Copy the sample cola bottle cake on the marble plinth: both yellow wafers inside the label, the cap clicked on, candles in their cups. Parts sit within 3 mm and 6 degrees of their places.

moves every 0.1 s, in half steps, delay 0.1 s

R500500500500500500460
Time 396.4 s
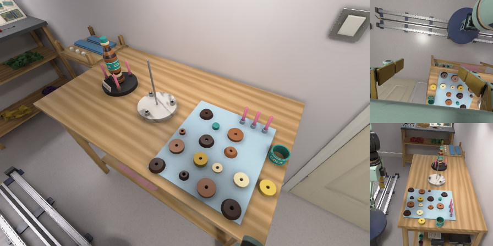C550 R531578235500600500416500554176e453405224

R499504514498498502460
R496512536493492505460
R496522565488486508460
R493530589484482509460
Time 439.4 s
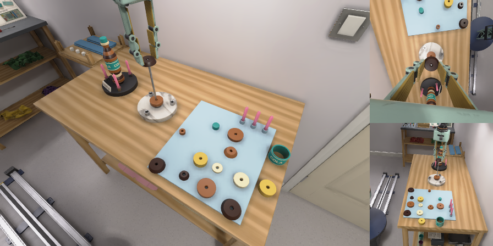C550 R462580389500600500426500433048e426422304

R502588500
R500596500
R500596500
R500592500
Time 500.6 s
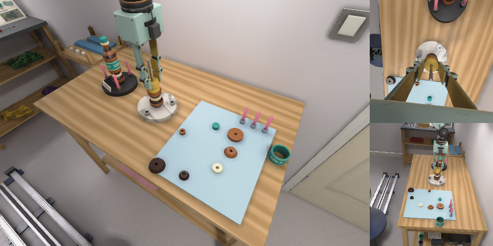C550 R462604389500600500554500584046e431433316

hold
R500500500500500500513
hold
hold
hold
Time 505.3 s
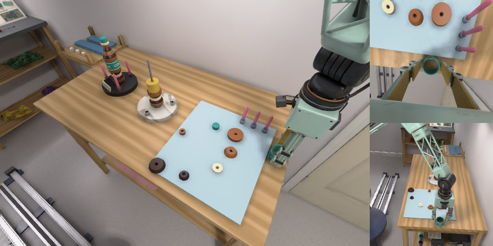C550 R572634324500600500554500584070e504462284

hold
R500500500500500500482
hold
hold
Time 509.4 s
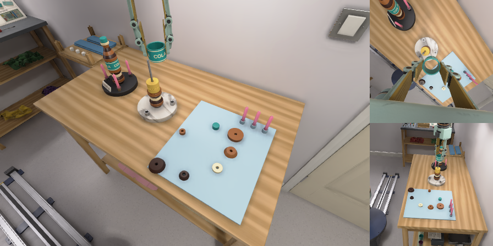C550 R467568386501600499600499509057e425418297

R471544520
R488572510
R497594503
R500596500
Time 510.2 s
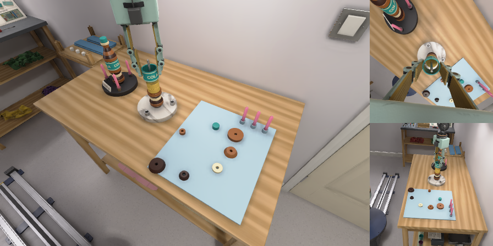C550 R461593389500600499600500509057e428428310

R500500500
hold
hold
hold
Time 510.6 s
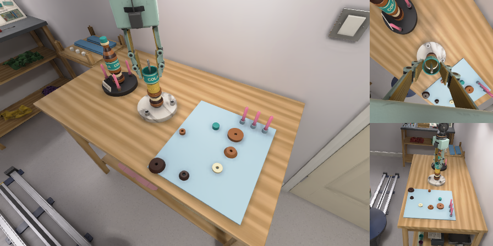C550 R461594389500600500600500509057e428428311

R502506500
R502512500
R502516500
R500516500
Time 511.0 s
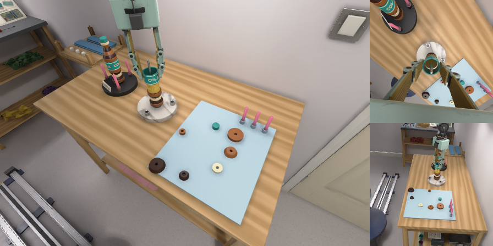C550 R462596389500600500600500509057e429429312

R500522500
R500528500
R500534500
R500532500
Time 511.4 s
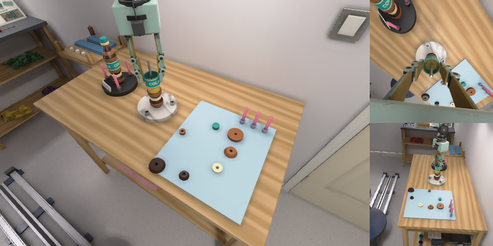C550 R462601389500600500600500509057e430432315

R500528500
R500520498
R500510500
hold
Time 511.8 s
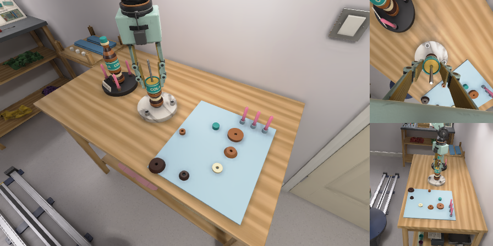C550 R462607389500600500600500509057e431434317

hold
hold
R500500500500500500512
hold
hold
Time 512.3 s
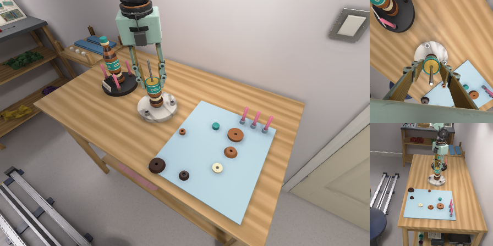C550 R462607389500600500600500509060e431434317

hold
hold
hold
R500488480
R505476460
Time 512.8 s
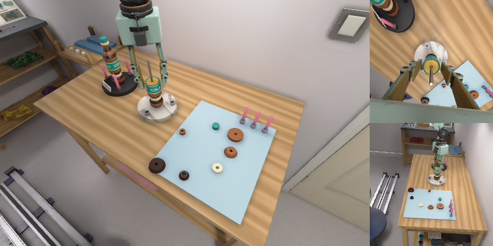C550 R462607389500600500600500509070e431434317

R516470444
R533480442
R557500445
R578516454
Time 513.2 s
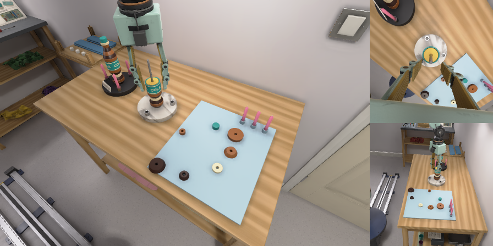C550 R465602379501600501600499509070e432428309

R591530461
R595532462
R597532460
R599532461
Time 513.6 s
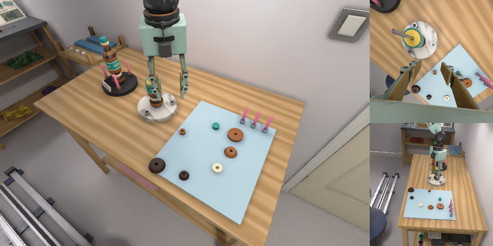C550 R485607369499600500600501509070e448432306

R597532460
R597532460
R597534460
R598534462
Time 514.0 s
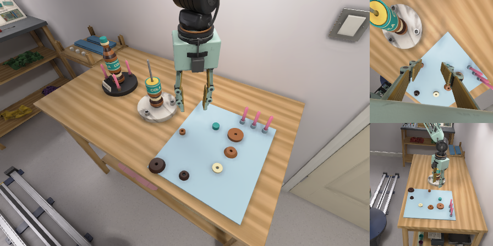C550 R506614360499600500600501509070e462438303

R597532462
R597532462
R595532462
R590530465
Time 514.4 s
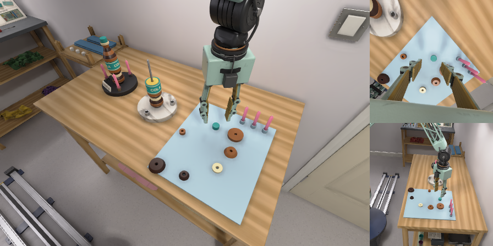C550 R524620353498600500600502509070e473444301

R570524472
R549516480
R526508492
hold
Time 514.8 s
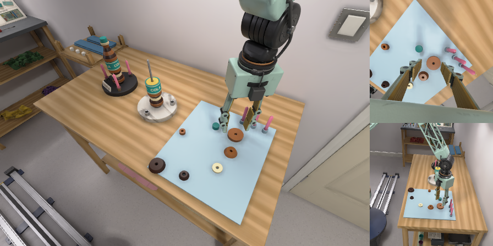C550 R540626347499600500600501509070e484450297

hold
hold
hold
R500514500
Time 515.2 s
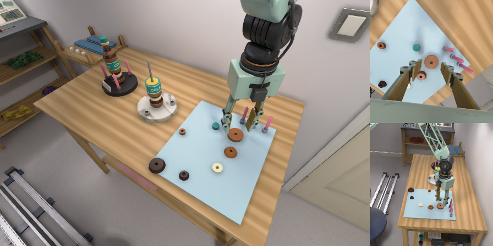C550 R540626347500600500600500509070e483450298

R500528500
R500538500
R500534500
R500528500
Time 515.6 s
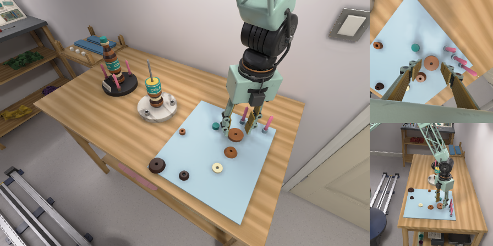C550 R540632347500600500600500509070e486454300

R500520500
R500508500
hold
hold
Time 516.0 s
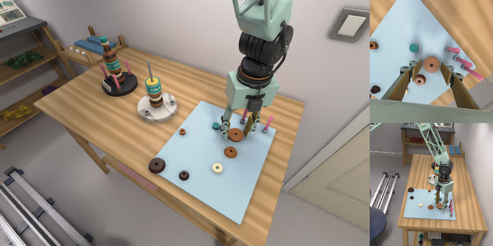C550 R540635347500600500600500509070e487456301

hold
R500500500500500500482
hold
hold
hold
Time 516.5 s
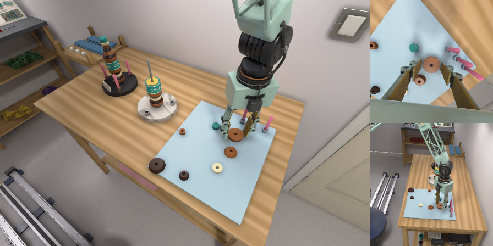C550 R540635347500600500600500509058e487456301

hold
hold
R500500500500500500492
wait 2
R500476500
R498450502
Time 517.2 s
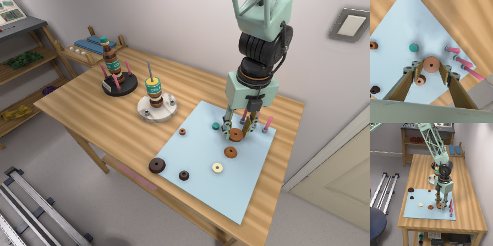C550 R540635347500600500600500509056e487456301

R484428509
R467428519
R444428531
R428432539
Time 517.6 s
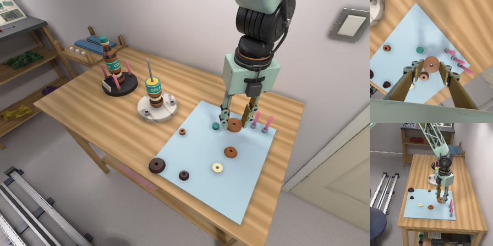C550 R534619350501600501600499509056e477444298

R419436543
R419436543
R419436541
R419438543
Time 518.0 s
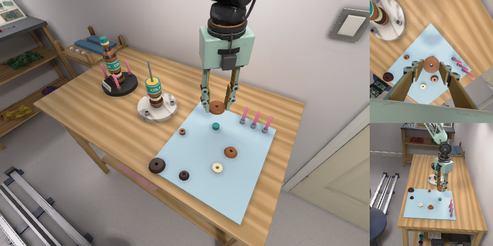C550 R517605359502600500600498509056e462434299

R418438545
R418436545
R419436543
R421436544
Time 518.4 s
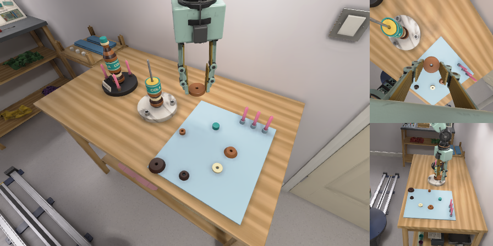C550 R499591369502600500600498509056e448427298

R421436544
R418436545
R416440547
R414450546
